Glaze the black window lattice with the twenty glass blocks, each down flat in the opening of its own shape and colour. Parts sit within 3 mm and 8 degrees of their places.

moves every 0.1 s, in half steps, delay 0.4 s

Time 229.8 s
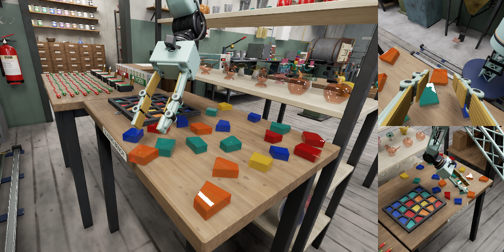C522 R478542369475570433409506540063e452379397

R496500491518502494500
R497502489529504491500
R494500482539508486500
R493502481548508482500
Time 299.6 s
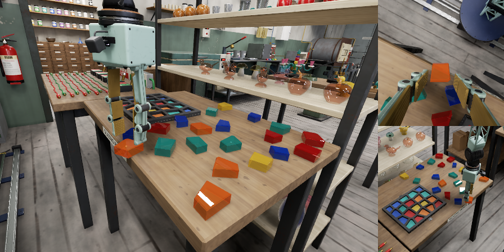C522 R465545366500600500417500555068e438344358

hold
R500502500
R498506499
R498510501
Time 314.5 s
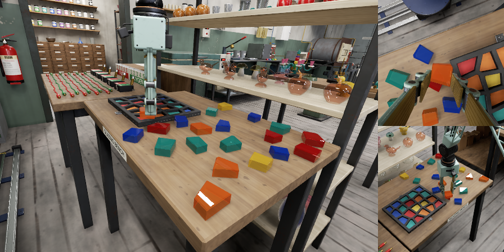C522 R474541411500600498469502595051e431349386

R504522530504484499500
R503518511504494499500
R501510502
R500502500502500501500
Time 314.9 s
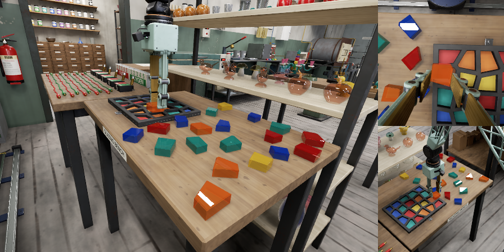C522 R476543427500600498444502583051e431355396

hold
hold
R504502501
R503504503
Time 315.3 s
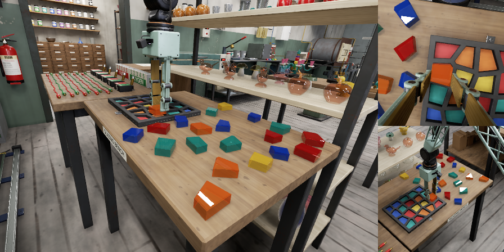C522 R476547430500600500440500580051e432357397

R501510502
R500516500
R501518498
R500516500
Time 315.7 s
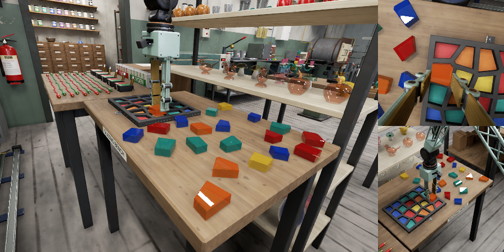C522 R476547430500600500440500580051e433358398

R500508500
hold
hold
R500502500500500500510
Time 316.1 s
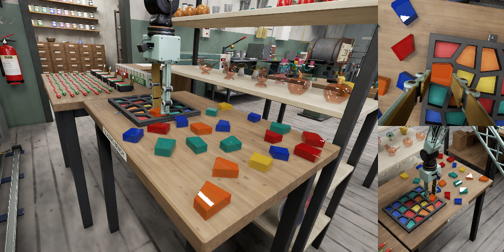C522 R477550430500600500440500580051e434360399

R500502500500500500507
hold
hold
hold
hold
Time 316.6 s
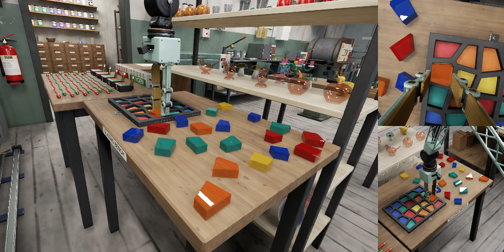C522 R477551430500600500440500580058e434361399

R500492500
R500476500
R499464496
R501464488500498500500
R505472466500492500510
R509480434500488500500
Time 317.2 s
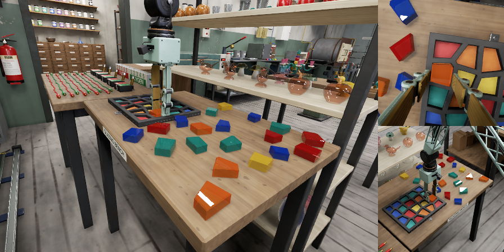C522 R477549430500600500440500580059e433359398

R512492408500484500500
R515500396499480502500
R514504402499482502500
R511508420498486501500
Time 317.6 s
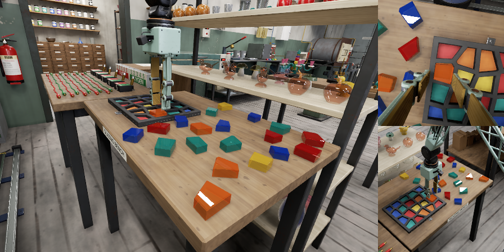C522 R477542422501600500436500577061e432353392

R506508446496490499500
R503510472496494499500
R501506488
hold
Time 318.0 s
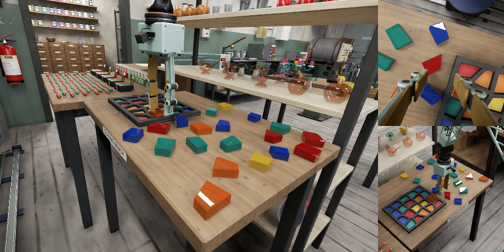C522 R480543404500600502427499568069e437351378

hold
hold
hold
R500516500
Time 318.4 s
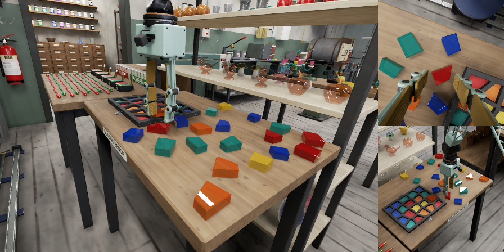C522 R481544398500600501425500566069e438351377

R500532500
R502538501
R502530501500500500495
R500520500
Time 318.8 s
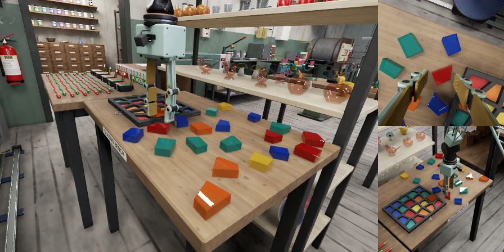C522 R481544398500600500425500566069e439352378

R500512500
R498502499
hold
hold
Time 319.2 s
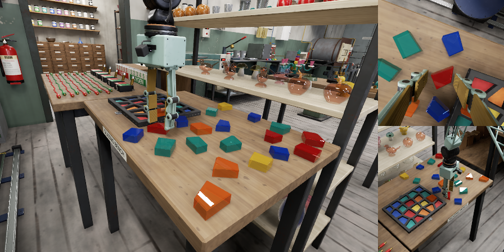C522 R481552398500600500425500566064e443357380

R500500500500500500485
hold
hold
hold
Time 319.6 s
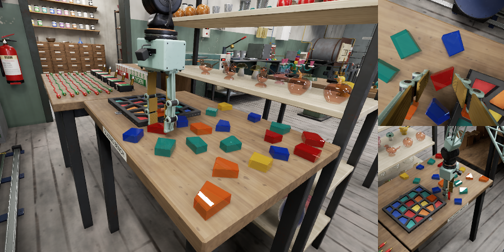C522 R481552398500600500425500566064e443358380

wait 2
R500478500500500500490
R499458502
R495448505500504500500
R488456513500514500500
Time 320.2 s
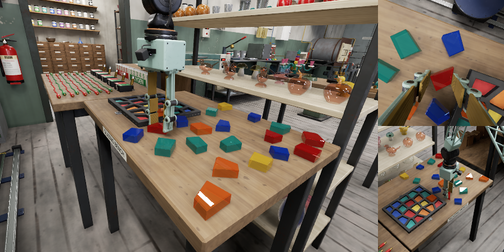C522 R481553398500600500425500566056e443358380

R469468531500532500500
R450480549500550500500
R440496562500560500500
R436506561501562502500
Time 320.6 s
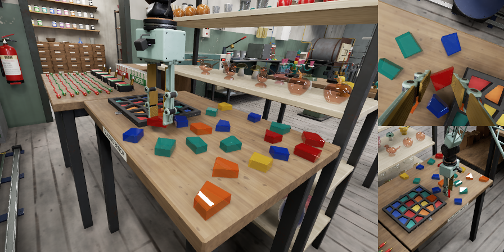C522 R479543400500600500428500569055e437351378

R446516554501556502500
R458522542501544502500
R472522526503528503500
R486520513503514503500
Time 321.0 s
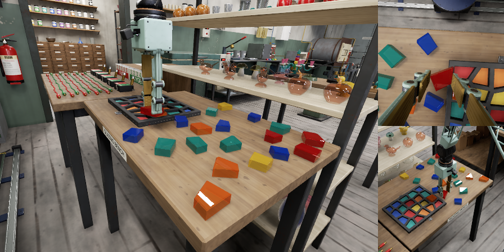C522 R468541412502600499462501593055e429348387

R495510503
R499504502502502501500
hold
hold
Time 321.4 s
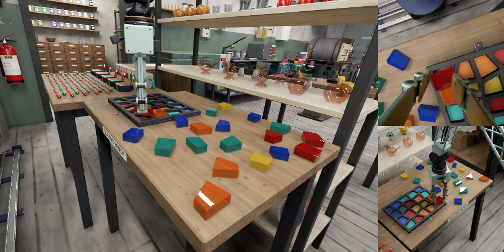C522 R461545418501600499484501599055e427351394

R501510498
R501520498
R502522501
R500516500
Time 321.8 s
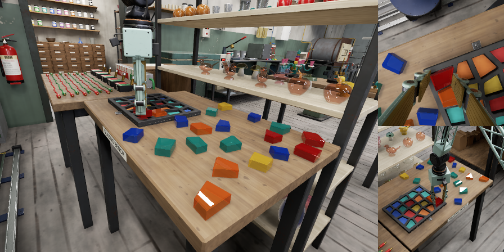C522 R461547418500600500485500599055e428351394

hold
R500502500
hold
hold
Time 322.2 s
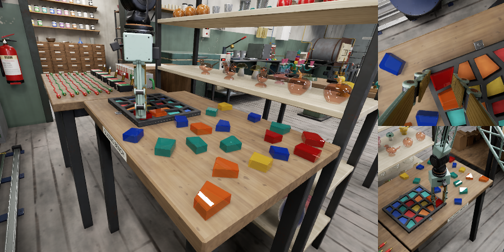C522 R461550418500600500485500599055e430354395

R500500500
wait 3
R500500500500500500510
R500500500500500500508
hold
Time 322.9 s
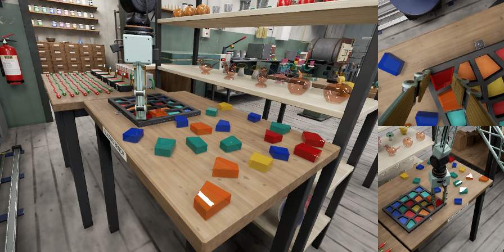C522 R461551418500600500485500599055e430354395

hold
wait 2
R500494500
R500480500
R501468498
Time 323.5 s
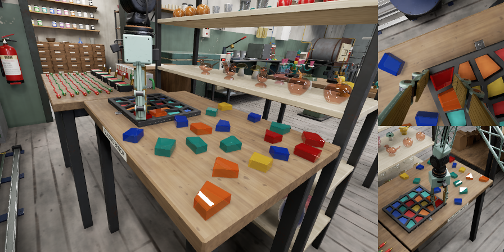C522 R461551418500600500485500599064e430354395

R504466493500502500500
R510472478500504500508
R523480454499508502500
R536486429499512502500
R548496405500518500500
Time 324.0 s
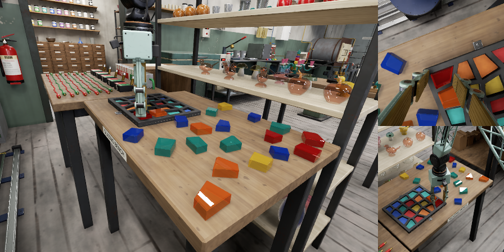C522 R461545417500600500486500599064e427350393

R552500392498520499500
R555500386498520499500
R554502392498520499500
R548502397496518499500
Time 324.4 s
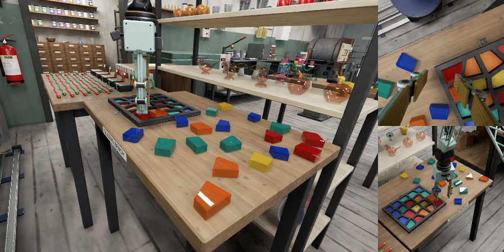C522 R468542403500600501495499600072e432347381

R540506411496516499500
R530508434496512499500
R522510456496508499500
R513508476
